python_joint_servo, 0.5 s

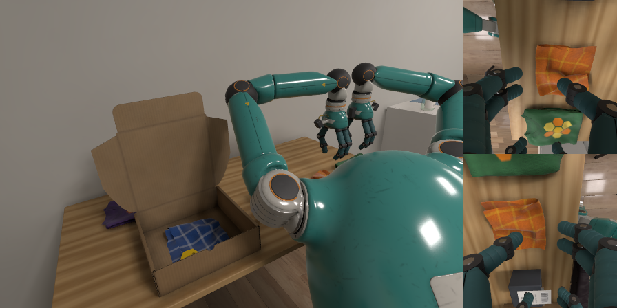R joints 133 80 -64 121 121 -104 -119, 394 -185 995, 0 0 -100, -96 -26 0, 41, tips 0 -30 145, 12 29 146, -12 29 146. L joints 153 37 -79 101 -57 90 111, 358 -67 992, 1 1 -100, 97 24 1, 42, tips 0 30 145, 12 -29 147, -12 -29 146. Torso joints 324. Base. Camera -373 412 1362, 90 -17 -39, -22 -97 -9
right.servo_j([2.329, 1.396, -1.111, 2.105, 2.113, -1.812, -2.072])
right.gripper.move(0.041)
right.move_thumb(0.000, -0.030, 0.145)
right.move_index(0.012, 0.029, 0.146)
right.move_middle(-0.012, 0.029, 0.146)
left.servo_j([2.664, 0.654, -1.380, 1.761, -0.992, 1.567, 1.935])
left.gripper.move(0.042)
left.move_thumb(0.000, 0.030, 0.145)
left.move_index(0.012, -0.029, 0.147)
left.move_middle(-0.012, -0.029, 0.146)
torso.move(0.324)
base.move(0.000, 0.000, 0.000)

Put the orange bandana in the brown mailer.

right.servo_j([2.229, 1.408, -1.125, 2.190, 2.031, -1.729, -2.090])
right.gripper.move(0.029)
right.move_thumb(0.000, -0.026, 0.145)
right.move_index(0.012, 0.025, 0.146)
right.move_middle(-0.012, 0.025, 0.146)
left.servo_j([2.608, 0.644, -1.418, 1.846, -1.061, 1.485, 1.986])
left.gripper.move(0.029)
left.move_thumb(0.000, 0.026, 0.146)
left.move_index(0.012, -0.026, 0.147)
left.move_middle(-0.012, -0.025, 0.146)
base.move(0.000, 0.000, -0.001)
